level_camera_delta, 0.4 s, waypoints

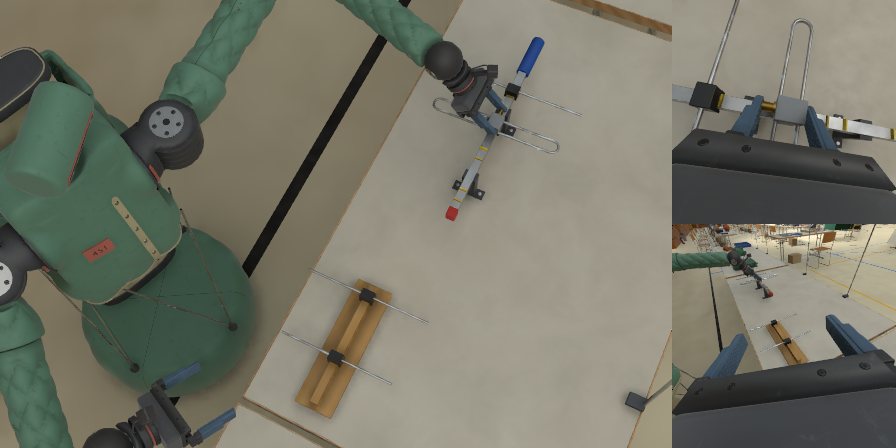R -346 1516 352, 77 28 57, 62 -18 -76, 110. L 245 1762 1052, 61 73 -32, -46 -1 -89, 56. Camera 1872, -7 91 41, 100 8 0

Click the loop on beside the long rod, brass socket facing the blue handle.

R501500500 L500519500501500502490
